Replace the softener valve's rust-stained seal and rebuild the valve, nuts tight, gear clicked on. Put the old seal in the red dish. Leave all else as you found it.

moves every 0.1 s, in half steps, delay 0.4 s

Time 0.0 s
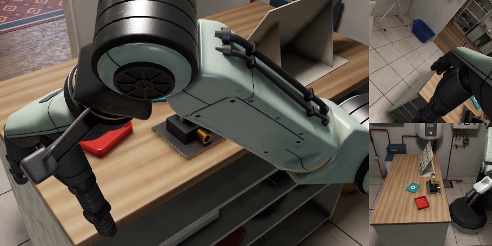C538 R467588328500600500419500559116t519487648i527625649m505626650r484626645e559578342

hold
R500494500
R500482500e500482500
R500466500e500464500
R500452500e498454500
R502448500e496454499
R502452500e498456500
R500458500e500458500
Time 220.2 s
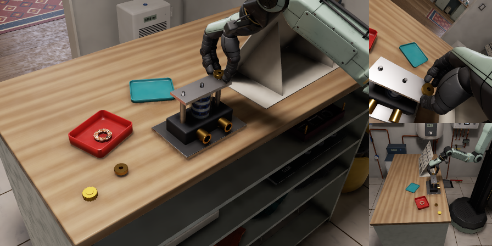C538 R525619453500600500441500580031t520531648i531581650m508581650r487549575e611587382

R500502500498432502500
R502500498498430500500
R500498500500426500500
R500500500498422500500
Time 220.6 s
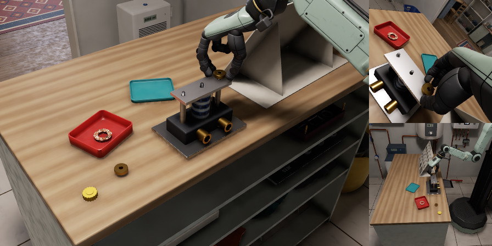C538 R524619453501600500410501543032t520531648i531581650m508582650r487549579e612587385

R500500500498418500500t500503500i500497500m500496500
R500500500498414500500t500507500i500493500m500493500
R500498500498422500500t500509500i500496500m500495500
R500498500496444499500t500503500i500495500m500495500
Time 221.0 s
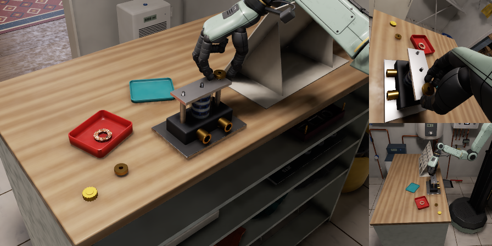C538 R525619453501600501400501497032t520531648i531581650m508582650r487549580e607584395

R500498498496468499500t500505499i499496499m500497499r500500499
R500498498498486500500t501513496i498492498m500493497r500500496
Rt502522492i498490496m499491495
Rt501521493r500500496
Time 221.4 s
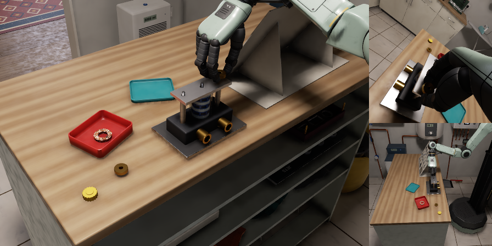C538 R525619453500600501423501436023t520535649i531578650m508577650r487549580e598577408

R500498498t501522493i499488496m500489496r500500497
R500498498500506500500r500500497
R500498498500520500500t502519494i499489497m500490497r500501497
R500498498500540500500t502521494i498489497r500501497
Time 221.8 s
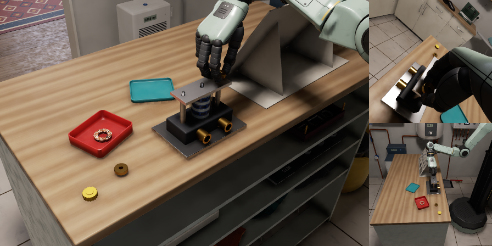C538 R525620453500600500430500429021t520536648i530576650m508575649r487549576e595575412

R500500498500564500500t502519495i498490498r500501497
R500500498500582500500t502517496i498491498m500492497r500501497
R500500498502584500500t502519494m500491496r500501497
R500500498502580500500t503522493i498489496m499490496r500501498
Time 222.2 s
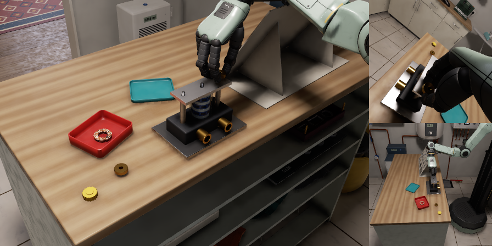C538 R525620453501600500422500437020t519536648i531576650m508575650r487549572e596576410

R500500500502576500500t503523492r500501499
R500500500502572500500
R500500500502570500500t503523493
R500500500500568500500
